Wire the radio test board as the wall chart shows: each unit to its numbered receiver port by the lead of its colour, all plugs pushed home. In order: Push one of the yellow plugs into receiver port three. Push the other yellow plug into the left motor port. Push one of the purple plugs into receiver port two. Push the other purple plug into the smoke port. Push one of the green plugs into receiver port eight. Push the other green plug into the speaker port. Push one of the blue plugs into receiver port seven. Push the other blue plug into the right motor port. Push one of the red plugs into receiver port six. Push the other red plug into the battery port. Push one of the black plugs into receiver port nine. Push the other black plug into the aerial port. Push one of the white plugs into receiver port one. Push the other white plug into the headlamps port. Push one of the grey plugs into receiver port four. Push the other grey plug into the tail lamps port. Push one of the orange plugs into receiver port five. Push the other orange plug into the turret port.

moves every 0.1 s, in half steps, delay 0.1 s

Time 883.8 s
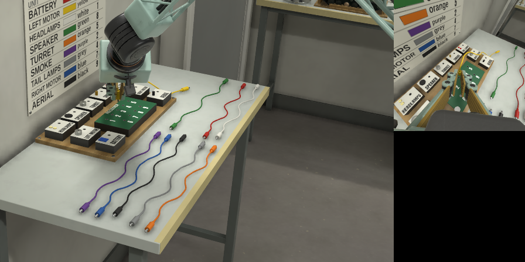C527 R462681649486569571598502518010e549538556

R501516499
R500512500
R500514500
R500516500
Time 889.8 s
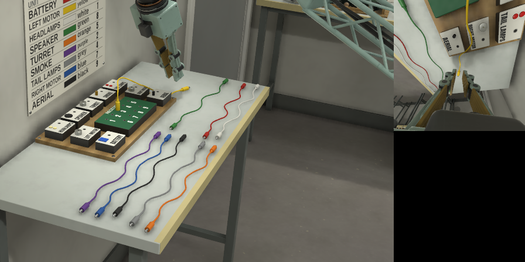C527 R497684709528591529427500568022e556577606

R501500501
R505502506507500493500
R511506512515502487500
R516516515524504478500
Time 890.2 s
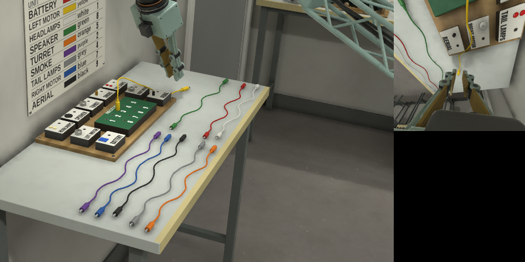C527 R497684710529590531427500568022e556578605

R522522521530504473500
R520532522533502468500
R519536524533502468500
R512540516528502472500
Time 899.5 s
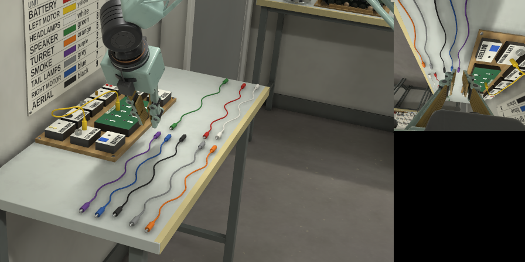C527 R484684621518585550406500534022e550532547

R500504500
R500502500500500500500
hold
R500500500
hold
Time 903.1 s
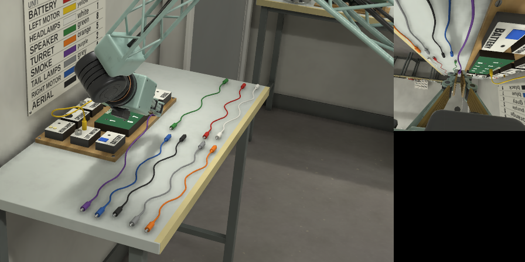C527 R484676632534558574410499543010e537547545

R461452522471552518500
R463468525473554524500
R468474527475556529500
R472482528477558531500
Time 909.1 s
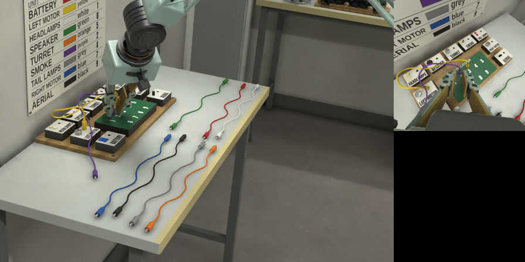C527 R460685642476584549590500543018e557531560

R507418469493502495500
R502430460486504494500
R497452455479508489500
R494470452475508487504
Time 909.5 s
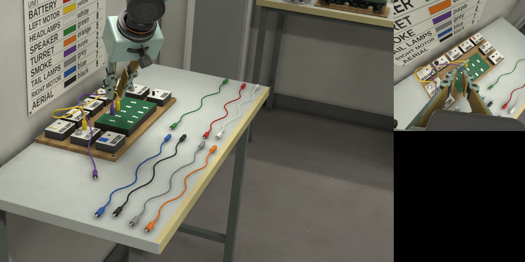C527 R462669635480587544591500541018e562523555

R489478440465510486500
R486486431458512484500
R483496421450514481500
R482504409441514480500
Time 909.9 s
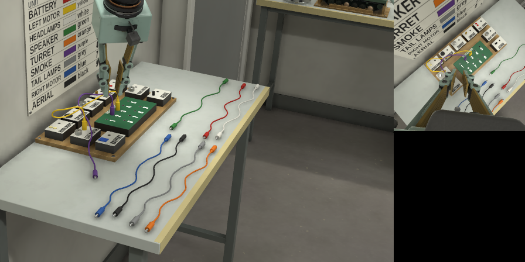C527 R460665624490596527594500535022e560525555

R479516403434516481500
R479534400431518484500
R483550407437516487500
R487566423451512491500
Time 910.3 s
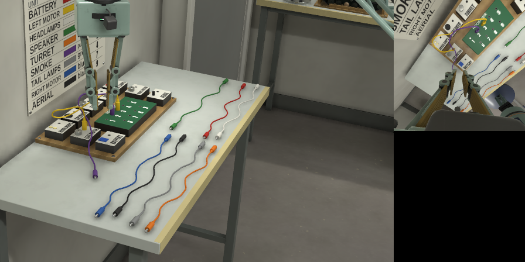C527 R456668602505598482598499522022e547546566

R491570443466506496500
R495564467480504499500
R499548487
R499530496
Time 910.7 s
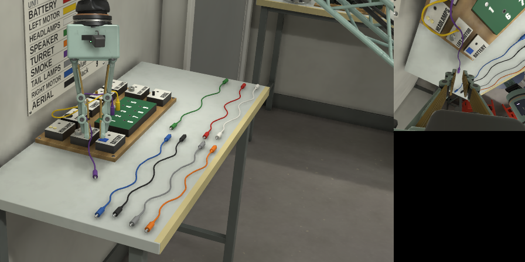C527 R454680592508593465598499518022e543555570

R500516500
R500506500
hold
hold
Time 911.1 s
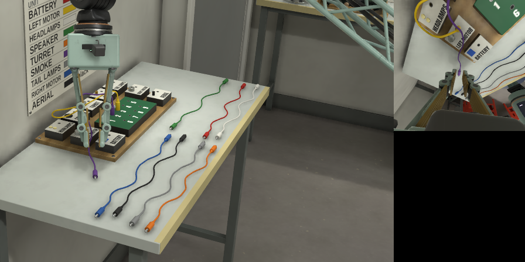C527 R454685592507593463598500517022e542557571

hold
R502502493490500498500
R504506486478500496500
R504516483466502496500
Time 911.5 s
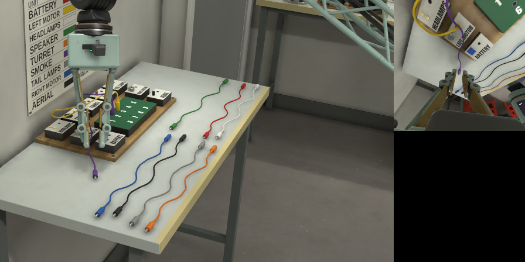C527 R454685590508590457598500517022e541561573

R505522476458504492500
R506530473452504492500
R505538476451502493500
R506540483458502495500
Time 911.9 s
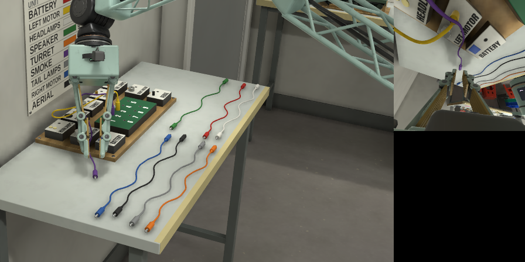C527 R455690585511574433599499516022e537581584

R503542489466502496500
R502532493479500498500
R500526500489500499477
R501512499
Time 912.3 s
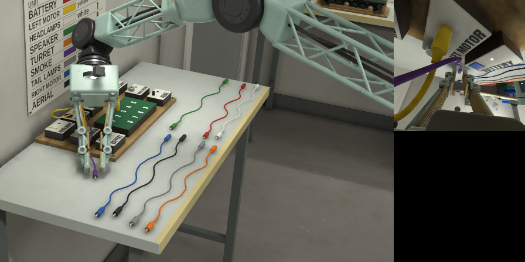C527 R456697584513562423599500516022e535597589

hold
hold
hold
hold
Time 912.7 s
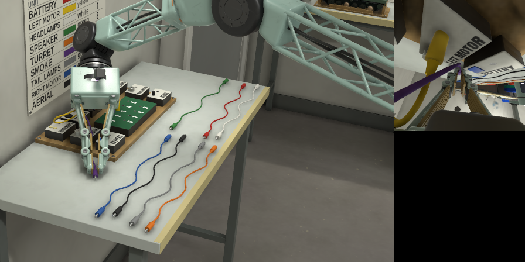C527 R456698584512562422599500515010e535597590

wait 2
R499482499
R500456500
R500424500503500500500
R500406506508500500500
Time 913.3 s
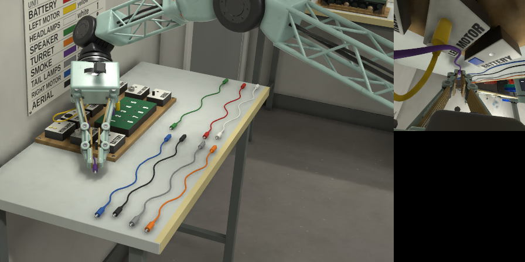C527 R456689584512562422599500515010e537591589

R497400527524498503500
R495402551541496506500
R489420575553490508500
R487442590559482511500
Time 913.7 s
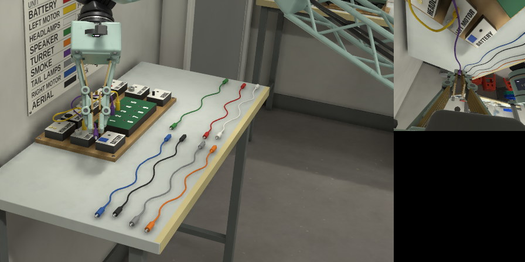C527 R455669593510579439598501517010e541571583

R485462597557472513500
R486474594557464516500
R486484591557460518500
R489490591556456522500
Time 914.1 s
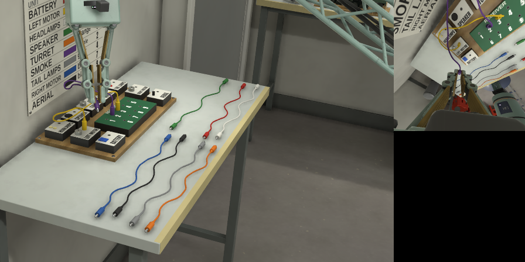C527 R452663613510596474592501540010e543560575

R493492593551454527500
R494494592548454529500
R498496591544454533500
R501498591541454536500
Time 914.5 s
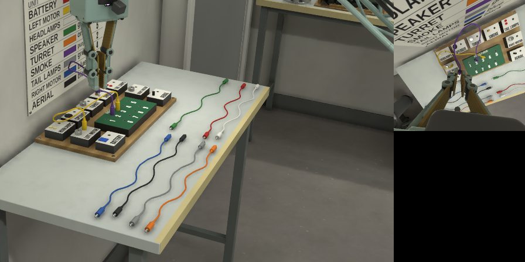C527 R451662632494600505573501569010e552542570

R503500589534456537500
R503502587528458537500
R505504577521462532500
R505506565514468528500
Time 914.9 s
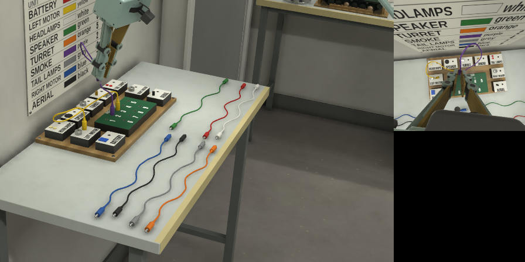C527 R451663650467592518548500588010e565531573

R506508557510472523500
R505510553508476520500
R505510553506476519500
R503512554505476517500
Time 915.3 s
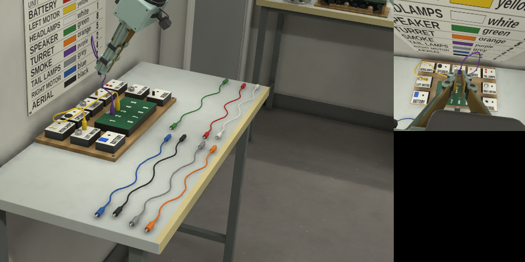C527 R452664659453586517533500594010e570531579

R500514557503474516500
R500516568503468516500
R497522583501460516500
R495534583498454513500
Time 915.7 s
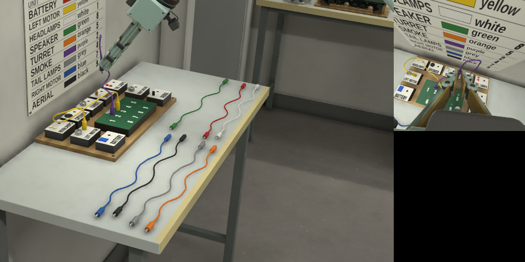C527 R452667675442581506509499600010e574541596

R492542572498452510500
R493548549500462508500
R496554522501478507500
R498544504
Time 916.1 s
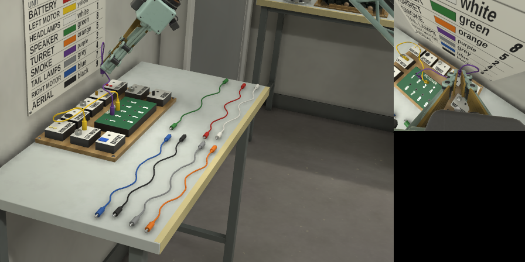C527 R451676685440579488482500598010e572563612

R500530500
R503514500
R500506500499500499500
hold
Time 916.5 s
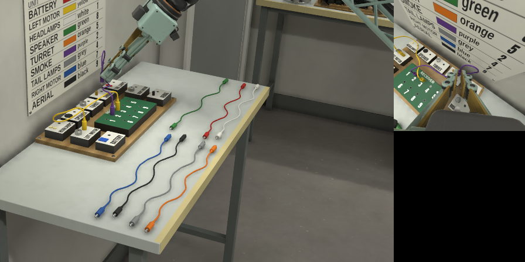C527 R451680685439578489482499598010e572564613

hold
hold
hold
R500508500
R500516500
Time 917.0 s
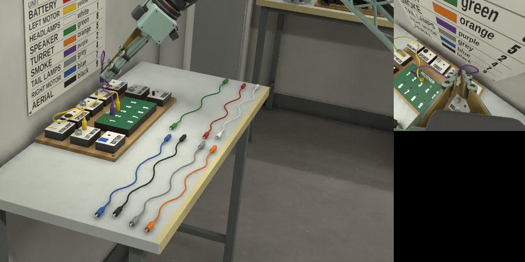C527 R451680685439578489482500598010e572565613

R500522500
R500520500
R500518500
R500516500
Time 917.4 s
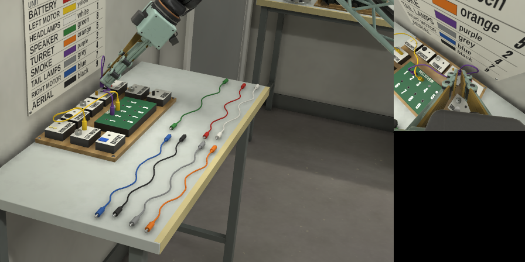C527 R451685685439578489482500598010e571567614

R500514500
R501512501501500499500
R500516500
R500520500
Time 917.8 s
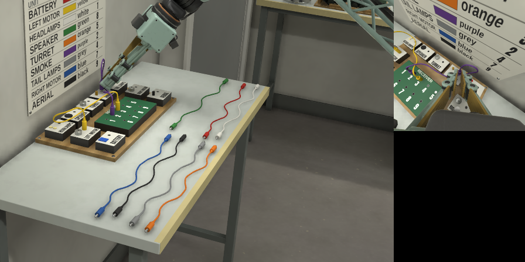C527 R451686685439578489482499598010e571568614

R500522500
R500524500
hold
R501512499
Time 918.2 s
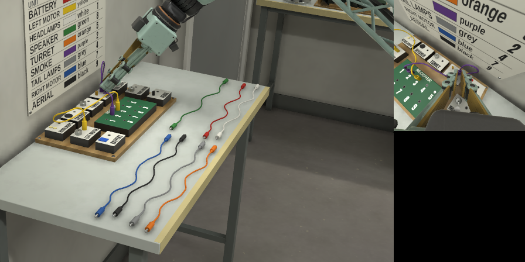C527 R451688685438578489482499598010e571568615

R501506499
R501498499
hold
R501496499
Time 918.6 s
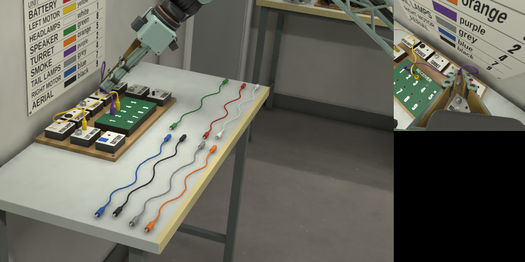C527 R451688685439579489482499598010e571568614

hold
hold
R501498499499500499510
R501494499500500500508
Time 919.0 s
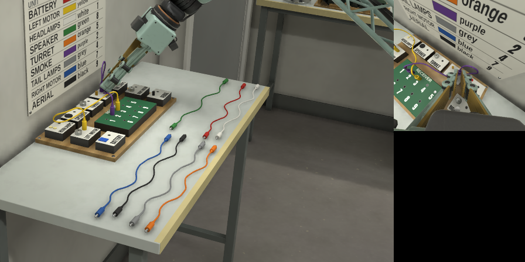C527 R451688685439579489482499598010e571568614

R506476500
R513450499500500500500
R526426498500508494500
R534418493501516489500
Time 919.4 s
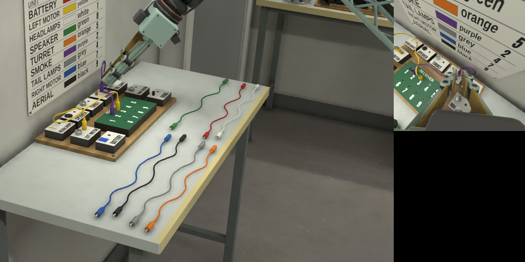C527 R454679685440579491484499599018e574561612

R537428488499526482500
R538454485500536473504
R533474483500540470500
R531478483497540470500
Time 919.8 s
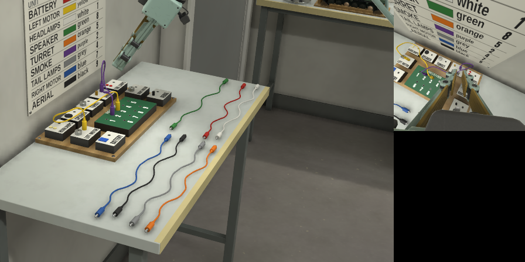C527 R462668682450587503508500600022e576544601

R529484484496540469500
R528492486494540470500
R526492484493542469500
R530496486489548467500
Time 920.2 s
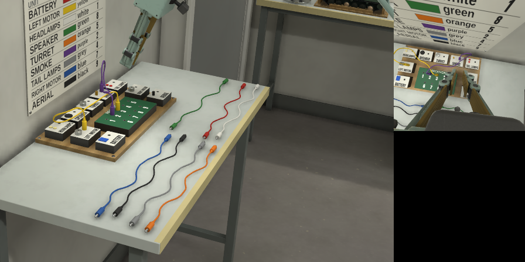C527 R468665679470595510537501593022e572541594

R532498485485554465500
R539500486479558465500
R542502486473562465500
R545504487470564467500
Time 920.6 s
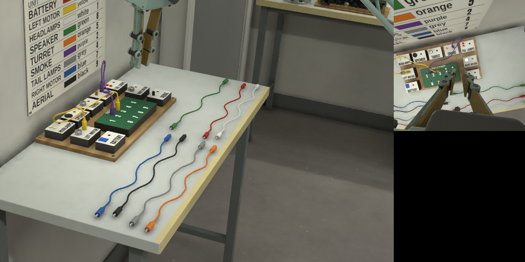C527 R476664676495600503571502570022e564551596

R546508488466564471500
R549512488462564475500
R552518488457564480500
R556522487455564487500
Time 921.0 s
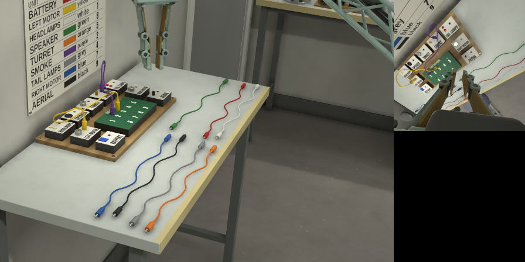C527 R485665673506597478596500529022e562570608

R559524487454564494500
R563528486452564498500
R563536486452562503500
R562546485459556508500
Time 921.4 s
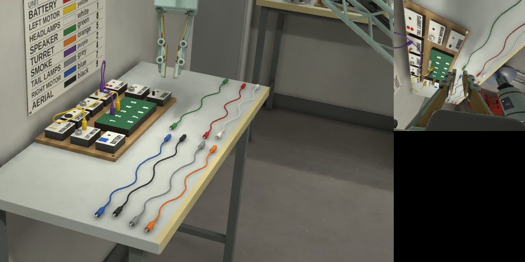C527 R498671670492586450599500484022e575574621

R559552484468548510500
R540556488480530508500
R523552495
R507542499497502500500
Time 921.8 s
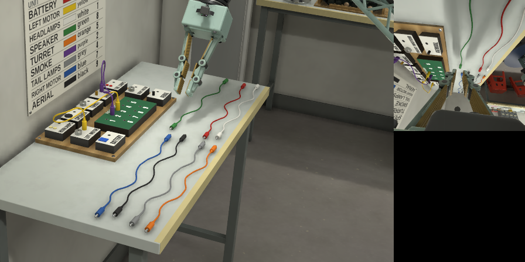C527 R507682668475576441592501461022e586570627

R501524499
R500510500
hold
hold
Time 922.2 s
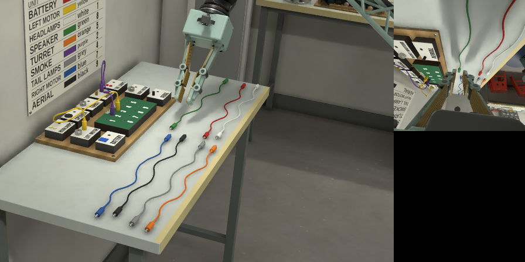C527 R507686668475576440592500461022e586572628

R496502490491500502500
R492506480481500506500
R487518471473500511500
R485524462465502515500
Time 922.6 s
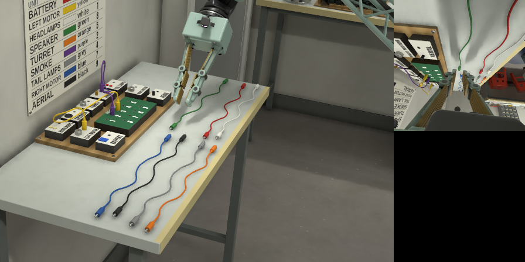C527 R505687664472569433592500462022e586579630

R485532462459502518500
R488536465458502516500
R490540474462502515500
R494538481471502513500
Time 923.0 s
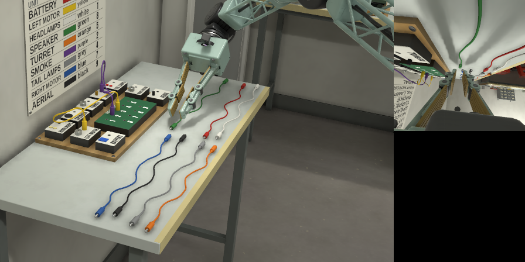C527 R503693658466549420592499461022e585593636

R498532491481502509500
R499524496491500505477
hold
R500504500
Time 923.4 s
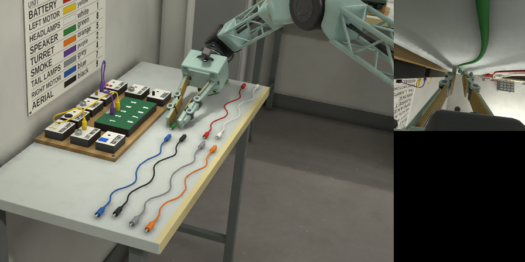C527 R502698656464539415592500461022e585607639

hold
hold
hold
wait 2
R500482500
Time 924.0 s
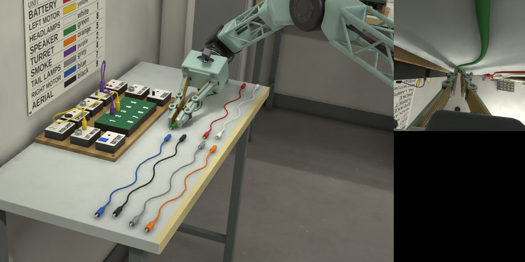C527 R502698656464538415592500461010e585608639

R499456499
R496422501
R490400504506496497500
R473392506520484492500
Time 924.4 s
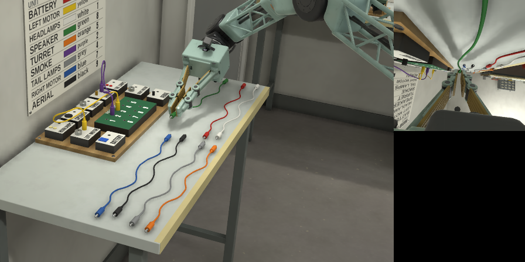C527 R501684656464540416592500461010e586597637

R459396505536472486500
R449418503550462484500
R448442499556458487500
R448466493559456490500
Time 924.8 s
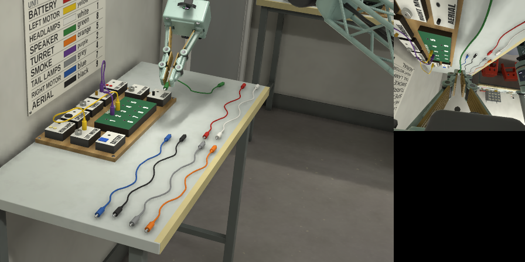C527 R492666657488568428599501484010e572589626

R454480491561456493500
R459488491562458500500
R466490493561462504500
R471492494559464509500
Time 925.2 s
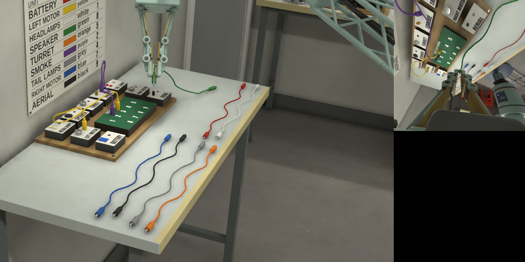C527 R483663655505591458599500514010e561571607

R475494493556466511500
R479496492556466514500
R482502492554466518500
R483506491551466521500
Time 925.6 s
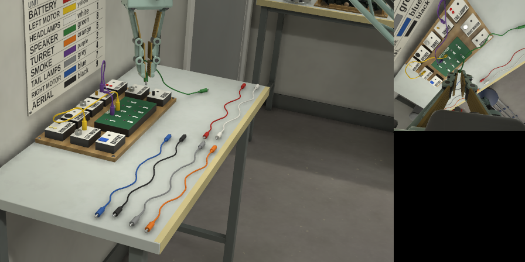C527 R478663654502600494593500538010e563544587

R488512492547468522500
R488518492544468525500
R492528494538470525500
R496542493531474523500
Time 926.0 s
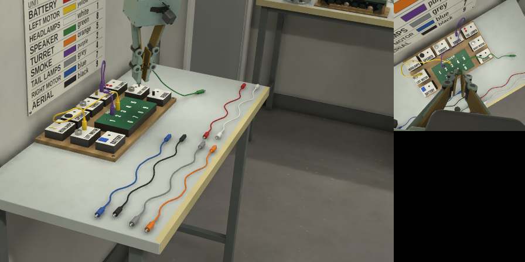C527 R476667653484596523582500558010e570526573

R500552494522480518500
R502554496511490509500
R501544499503498503500
R500530500
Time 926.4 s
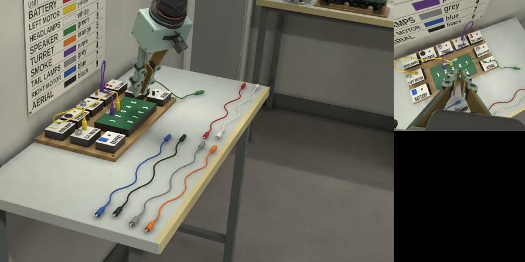C527 R476676652474591531576500565010e572524571

R500514500
hold
hold
hold
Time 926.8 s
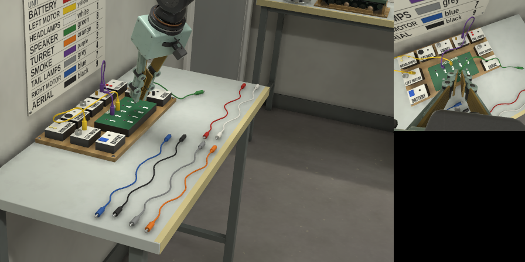C527 R476679652474592531576500565010e570526572

R500510500
R501518499
R500522500
R500520500
